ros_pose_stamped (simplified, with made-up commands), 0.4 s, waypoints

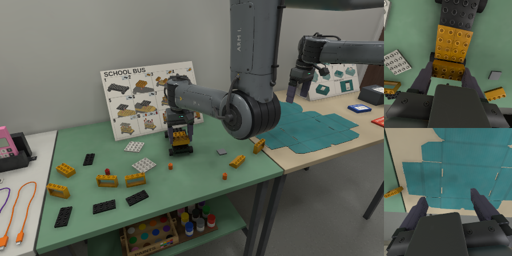R 170 -290 949, 0 0 -100, 0 -100 0, 94. L 322 206 854, 0 0 -100, -40 -92 0, 62. Base. Camera -282 600 1332, 69 -51 -51, -60 -80 0
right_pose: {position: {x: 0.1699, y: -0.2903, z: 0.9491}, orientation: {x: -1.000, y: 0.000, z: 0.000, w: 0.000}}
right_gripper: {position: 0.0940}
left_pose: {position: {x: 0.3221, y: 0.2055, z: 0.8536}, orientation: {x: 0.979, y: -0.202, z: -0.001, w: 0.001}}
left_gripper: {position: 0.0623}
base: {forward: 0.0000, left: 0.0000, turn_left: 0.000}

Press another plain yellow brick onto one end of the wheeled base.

right_pose: {position: {x: 0.1699, y: -0.2907, z: 0.9491}, orientation: {x: -1.000, y: 0.000, z: 0.000, w: 0.000}}
left_pose: {position: {x: 0.3230, y: 0.2053, z: 0.8397}, orientation: {x: 0.979, y: -0.205, z: 0.002, w: -0.001}}
left_gripper: {position: 0.0523}
